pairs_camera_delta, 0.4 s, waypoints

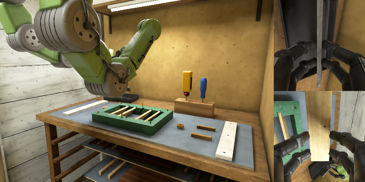R -103 -77 819, -60 63 49, -62 -76 22, 31, tips 18 -23 146, 18 24 146, -18 24 146, -18 -23 146. L -123 -27 1233, 22 76 62, 36 -65 67, 3, tips 18 10 146, 18 -9 145, -18 -9 145, -18 10 146. Base. Camera 310, -1 -98 -20

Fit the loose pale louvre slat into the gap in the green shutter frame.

R: position x=+0 y=+0 z=+0 grip=-15 thumb thumb_x=+0 thumb_y=+11 thumb_z=-4 index index_x=+0 index_y=-16 index_z=-5 middle middle_x=+0 middle_y=-16 middle_z=-5 ring ring_x=+0 ring_y=+15 ring_z=-5 | L: position x=+1 y=+9 z=+4 rotation rx=-0.2 ry=-0.3 rz=-0.4 grip=-3 thumb thumb_x=+0 thumb_y=-11 thumb_z=-5 index index_x=+0 index_y=+14 index_z=-7 middle middle_x=+0 middle_y=+13 middle_z=-6 ring ring_x=+0 ring_y=-14 ring_z=-6 | base forward=+0 left=+0 turn_left=+0.0
